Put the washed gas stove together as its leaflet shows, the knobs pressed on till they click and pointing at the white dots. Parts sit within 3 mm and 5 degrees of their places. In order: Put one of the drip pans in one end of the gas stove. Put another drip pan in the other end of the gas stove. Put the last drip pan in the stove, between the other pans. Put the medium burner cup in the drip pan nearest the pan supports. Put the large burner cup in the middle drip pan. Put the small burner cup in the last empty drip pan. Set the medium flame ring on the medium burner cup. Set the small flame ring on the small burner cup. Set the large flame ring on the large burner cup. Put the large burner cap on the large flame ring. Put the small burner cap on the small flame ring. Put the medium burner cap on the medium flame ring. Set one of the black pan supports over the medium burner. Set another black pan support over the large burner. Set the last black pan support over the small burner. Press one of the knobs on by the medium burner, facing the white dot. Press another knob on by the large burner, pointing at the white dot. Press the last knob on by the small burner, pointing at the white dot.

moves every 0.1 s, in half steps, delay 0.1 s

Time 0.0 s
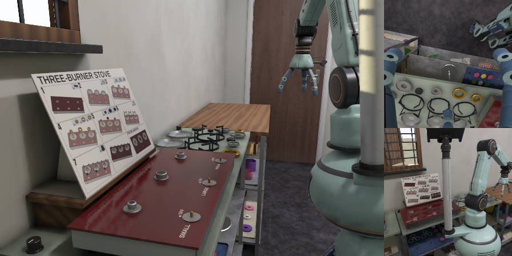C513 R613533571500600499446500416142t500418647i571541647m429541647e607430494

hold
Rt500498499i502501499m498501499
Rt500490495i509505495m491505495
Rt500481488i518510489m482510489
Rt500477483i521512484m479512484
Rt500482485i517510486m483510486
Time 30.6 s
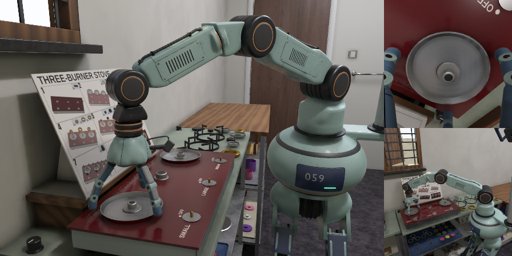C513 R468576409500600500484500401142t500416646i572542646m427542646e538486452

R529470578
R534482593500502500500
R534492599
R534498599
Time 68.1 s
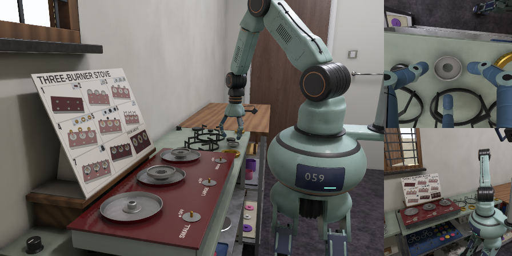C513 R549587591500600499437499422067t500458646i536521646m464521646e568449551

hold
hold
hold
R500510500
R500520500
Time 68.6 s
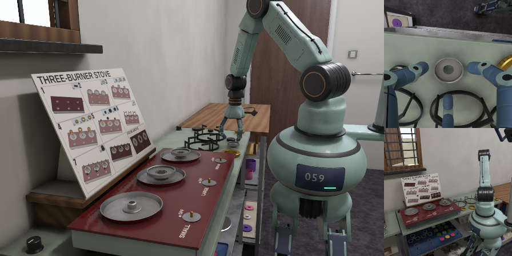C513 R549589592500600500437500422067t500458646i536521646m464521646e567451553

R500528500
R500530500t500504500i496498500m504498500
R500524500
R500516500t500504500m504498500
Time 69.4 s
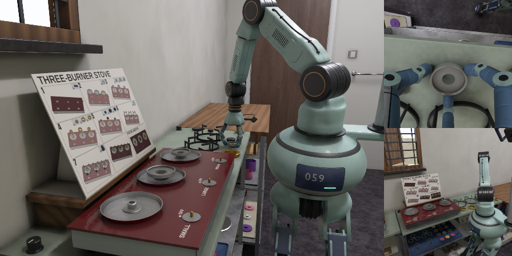C513 R549596591500600500437500422054t500465646i530518646m470518646e565455556

Rt500501500i498498500m503498500
Rt500506498i491495497m509495497
R500498500t500511496i485491494m515491494
R500484500t500513496i483490494m517490494
R500464496i484491494m516491494
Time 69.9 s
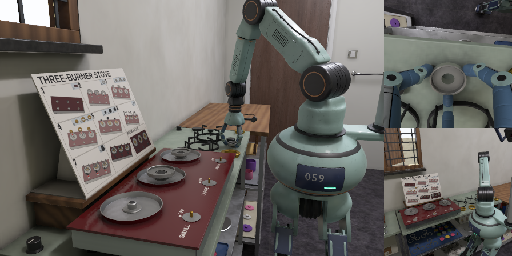C513 R549596591500600500437500422051t500466646i529517646m471516646e565455556

R497442481
R490426464
R481430439
R475446417
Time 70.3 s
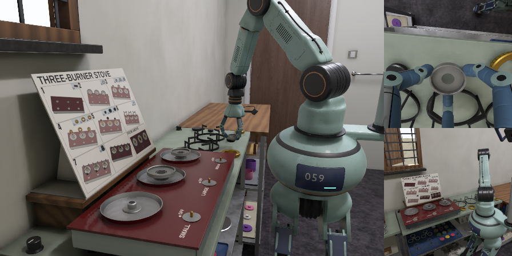C513 R548584588500600500437500422050t500467646i529516646m472516646e568447547

R471464405
R467478399
R466488396
R466492396
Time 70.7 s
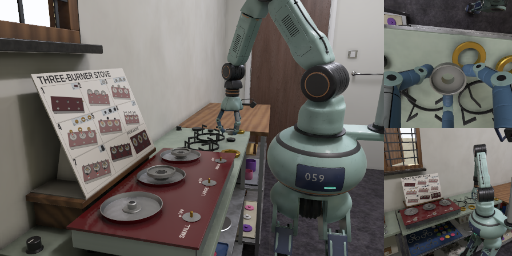C513 R541575565500600501437501422050t500467646i529517646m472516646e568437527

R464494396
R461494397
R460494398
R459494396
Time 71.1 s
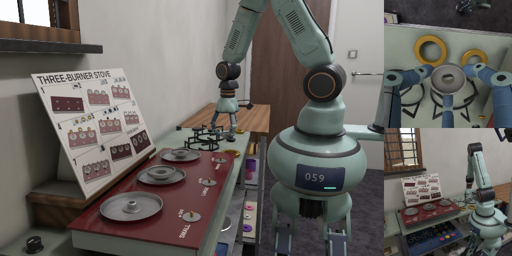C513 R533574543500600501437501422050t500467646i529517646m472516646e566435512

R461494397
R459494396
R458494400
R456494399
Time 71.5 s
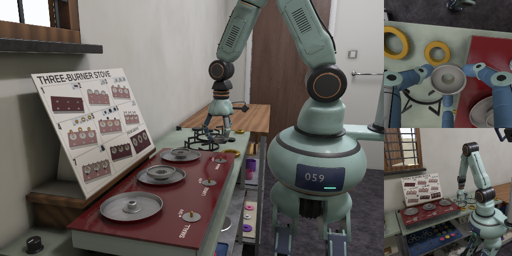C513 R525572520500600501437501422050t500467646i529517646m472516646e566435500

R455494396
R454494398
R454494398
R453494400
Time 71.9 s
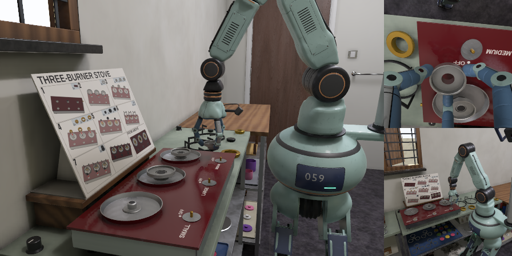C513 R516571498500600502437501422050t500467646i529517646m472516646e565437489

R451494399
R451494401
R449494400
R449494400
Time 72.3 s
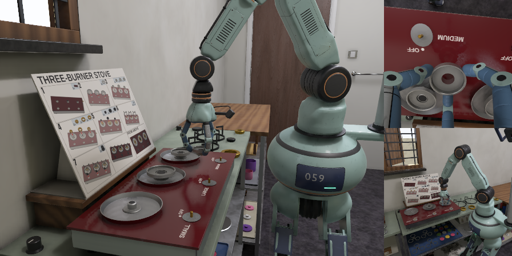C513 R506569477500600501437501422050t500467646i529517646m472516646e561441481

R450496403497500501500
R448494402
R448494402
R447494404
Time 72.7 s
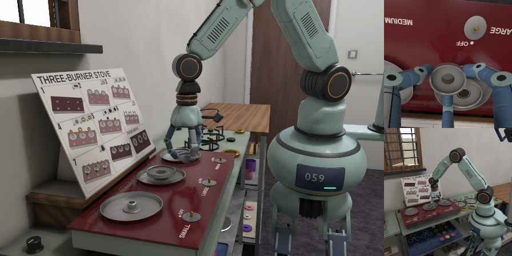C513 R496568458500600501437501422050t500467646i529517646m472516646e557445474

R447494406
R445494405
R446494408497500501500
R446496408
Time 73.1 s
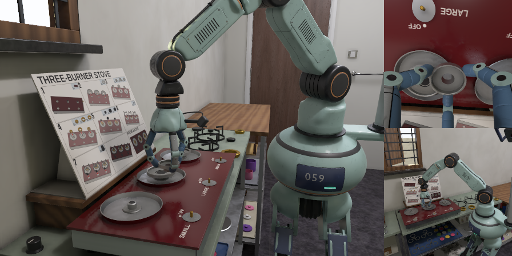C513 R483566434500600501437501423050t500467646i529517646m472516646e549458463

R444498407
R444504412
R452514425
R462522442
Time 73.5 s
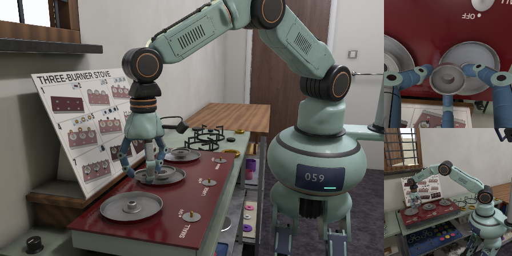C513 R473566417500600501437501422050t500467646i529517646m472516646e543471456

R479526466
R492526488
R498516499
hold
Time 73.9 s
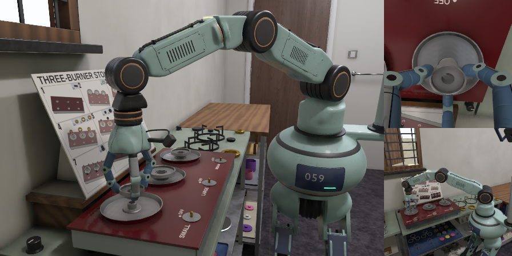C513 R468572408500600500437500422050t500467646i529517646m472516646e538483452

hold
hold
R500502500
R498506499501500496500
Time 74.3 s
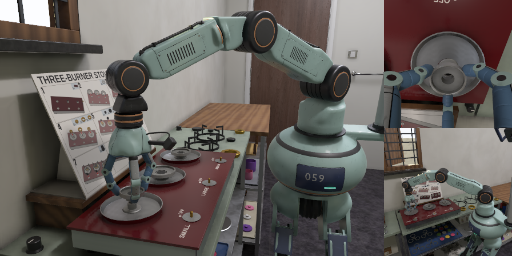C513 R468572409500600500437500422050t500467646i529517646m472516646e538483452

R498510499
R498512499
R500512500
R500510500
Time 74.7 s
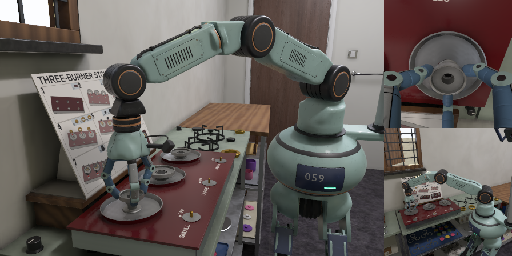C513 R468575408501600501437502422050t500467646i529517646m472516646e537486452

R500510500
R500510500
R500510500
R500508500
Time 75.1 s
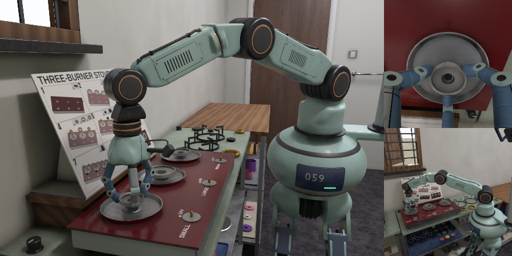C513 R468577408501600501437501422050t500467646i529517646m472516646e537487451

R500504500503500499500t500507498i491495497m509496497
Rt500501500i499500500m501500500
R500500500500500500500t500498500i502501500m498501500
R500500500t500496500i503502500m497502500
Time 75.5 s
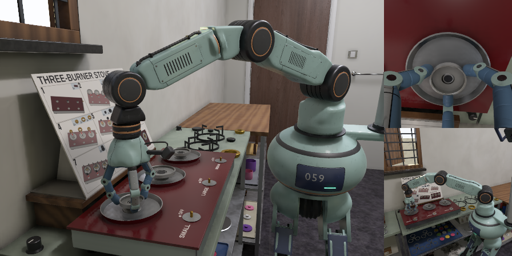C513 R468578408502600502437503422052t500466646i530517646m471517646e537488451

Rt500493500i505503500m494503500
Rt500494500i505503500m494503500
hold
hold
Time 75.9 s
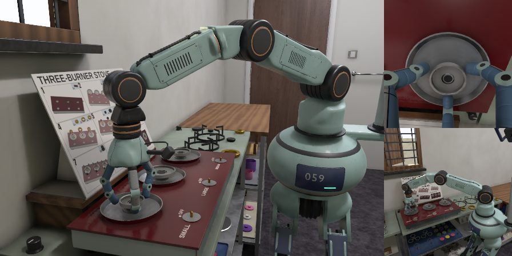C513 R468578408502600502437502422065t500459646i535520646m465520646e537488451

hold
hold
R500484500
R502466505
R513458527500498500500
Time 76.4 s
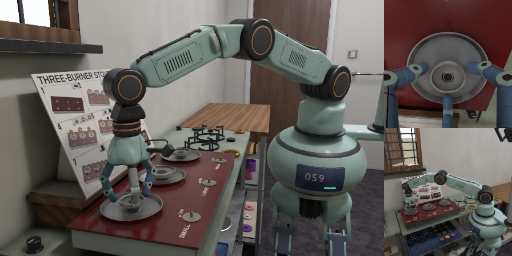C513 R468575408502600501437502422067t500458646i536521646m464520646e537488451

R527462551500496500500t500494500i506503500m495503500
R540472574500496500500
R548484590500494500500
R550494597500492500500
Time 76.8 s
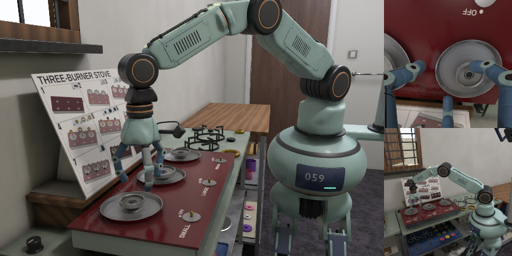C513 R475568424501600501440501420077t500453646i541523646m460523646e544467459

R550498597501490498500
R550502597501490498500
R550504597502490501500
R551502595503490499500
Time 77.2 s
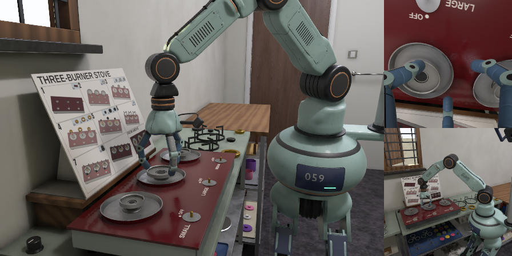C513 R486568445500600500446501416079t500453646i541524646m459523646e551453469

R551502595501488498500
R550504597500488500500
R550504597500488500500
R550502597503488499500
